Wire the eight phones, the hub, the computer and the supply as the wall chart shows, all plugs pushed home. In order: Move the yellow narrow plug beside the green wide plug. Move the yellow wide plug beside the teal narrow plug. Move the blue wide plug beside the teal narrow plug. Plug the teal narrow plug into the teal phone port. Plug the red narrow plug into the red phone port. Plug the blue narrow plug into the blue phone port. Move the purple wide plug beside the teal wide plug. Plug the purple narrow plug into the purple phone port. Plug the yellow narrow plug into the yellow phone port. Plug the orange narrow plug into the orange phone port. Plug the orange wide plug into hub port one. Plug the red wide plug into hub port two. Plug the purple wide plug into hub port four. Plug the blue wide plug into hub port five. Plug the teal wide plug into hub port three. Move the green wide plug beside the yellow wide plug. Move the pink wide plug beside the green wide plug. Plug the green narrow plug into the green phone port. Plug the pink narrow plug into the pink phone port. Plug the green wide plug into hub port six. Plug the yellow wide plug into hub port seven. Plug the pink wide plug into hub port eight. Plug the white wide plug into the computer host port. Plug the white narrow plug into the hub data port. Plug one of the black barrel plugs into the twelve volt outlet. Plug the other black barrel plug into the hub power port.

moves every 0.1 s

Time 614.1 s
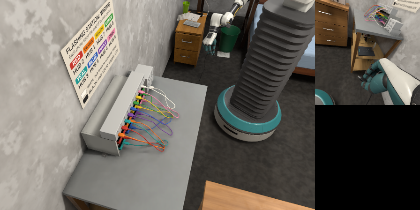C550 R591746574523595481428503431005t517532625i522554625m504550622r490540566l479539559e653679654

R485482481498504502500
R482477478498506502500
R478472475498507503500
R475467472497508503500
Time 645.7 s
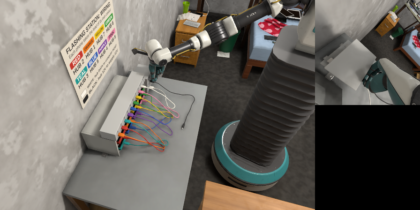C550 R492723483493592461519539590000t515537625i521553624m503551623r490540566l479539559e570657492

R496495500501500502500t503493501m501495497
R496495499503500501500t503503499
R496496498504500501500
hold
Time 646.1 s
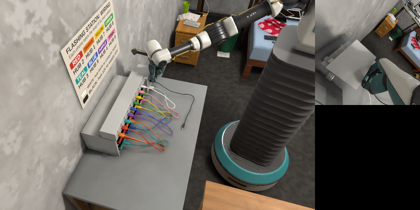C550 R491723483493593465519536591001t517534625i520552623m504548621r490540566l479539559e569656490

R497497500499501502500
Rm500498498
Rm501497498
hold
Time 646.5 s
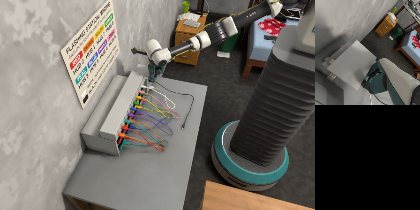C550 R491723483492593464520537591000t517535625i520552623m504548621r490540566l479539559e569656491

Rm501496498
Rt500503499
Rt499503499
hold
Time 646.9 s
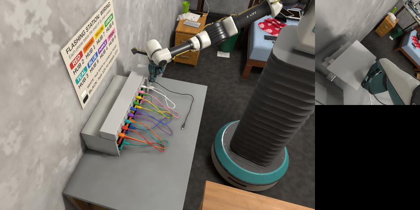C550 R491723483492593463520537591000t518534625i520551623m505547621r490540566l479539559e570656491

R499498500499500501500
hold
hold
hold
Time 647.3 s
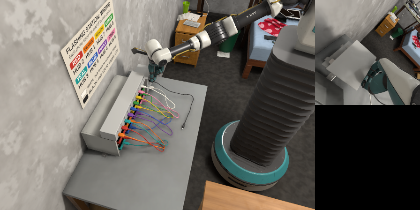C550 R491723483492593463520538590000t518534625i520551623m505547621r490540566l479539559e570657492

hold
hold
hold
hold
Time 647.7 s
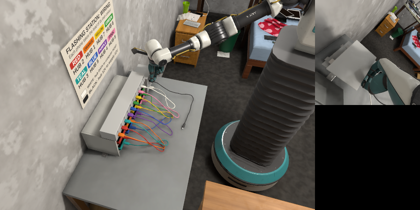C550 R491723483492593463520538590000t518534625i520551623m505547621r490540566l479539559e570657492

hold
R501496500
R504494500
R510488501501499501500
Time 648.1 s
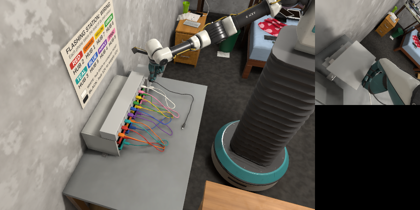C550 R491722483492592463519538590000t517536624i520549622m505544619r490540566l479539559e570657495

R517482501502498502500t500503499m500499499
R525481498504496505500i500498499
R525485496505496506500
R515492497
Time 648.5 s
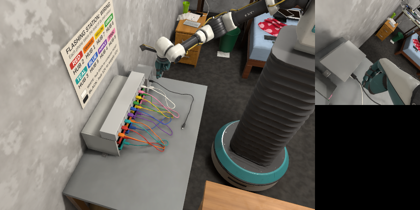C550 R499716482487594468513534593000t517537624i520549622m505544618r490540566l479539559e574660511

R504496499501499500500
hold
hold
Rt498469502i498528506m500493482
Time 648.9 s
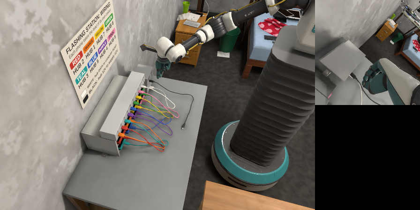C550 R499716482488594468512533594000t517536624i520550622m505543617r490540566l479539559e575660512

Rt498460501i496553503m501498458
Rt499462499i496548500
Rt500480498i496527496
Rt500489498i498510497
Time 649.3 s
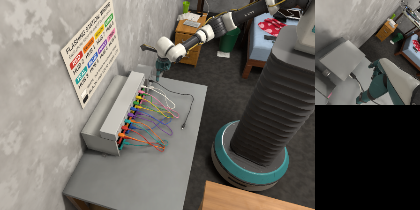C550 R499716482488594468512533594065t515493624i516604624m506542577r490540566l479539559e575660512

R501498500t500494498m500502497
Rm500502498
hold
hold
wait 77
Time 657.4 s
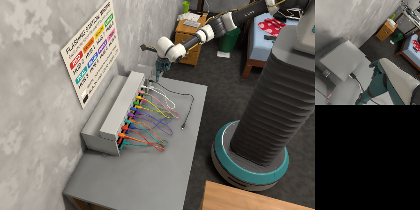C550 R499716482488594468512533594072t515488623i515606623m506544574r490540566l479539559e575660512

R501488499500499501500t500505502i500496502
R501477497501497501500t500515502i500482499
R501467491502493502500t500514501i500486501
R502464484503488504500i500490496
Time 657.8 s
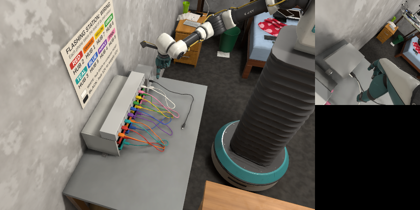C550 R499708481488594469507532594051t515501625i515590625m506544574r490540566l479539559e573657514

R503474478504484505500t500505495i501488484
R504487475504483505500t500509489i501488483
R504496473503483505500t501511483i501491488
R504498473503482506500t501510486i501491497
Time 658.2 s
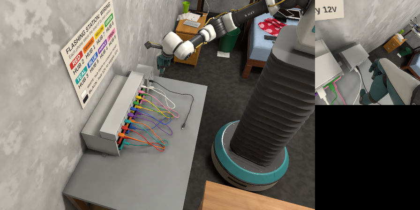C550 R500701472488595471486527595035t516511617i516577609m506544574r490540566l479539559e575661510

R504499474503482506500t501511492i501488500
R504499474502483506500t501510498i501495500
R503499476502484506500t501510500i501496500
R503499479501486506500t500501499i501496498m500500499r500500499
